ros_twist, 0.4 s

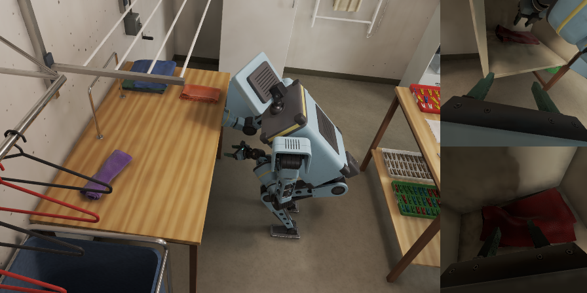R 764 -289 513, 71 -2 -70, -5 -100 -1, 56. L 435 -110 486, 82 -43 -39, -47 -88 -2, 80. Base. Camera 400 1460 1994, 5 -73 -69, -99 -12 6

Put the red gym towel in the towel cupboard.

right_twist: {linear: {x: -0.059, y: 0.107, z: 0.002}, angular: {x: 0.00, y: -0.01, z: 0.23}}
right_gripper: {position: 0.050}
left_twist: {linear: {x: 0.000, y: 0.000, z: 0.000}, angular: {x: 0.00, y: 0.00, z: 0.00}}
left_gripper: {position: 0.080}
cmd_vel: {linear: {x: 0.000, y: 0.000}, angular: {z: 0.000}}
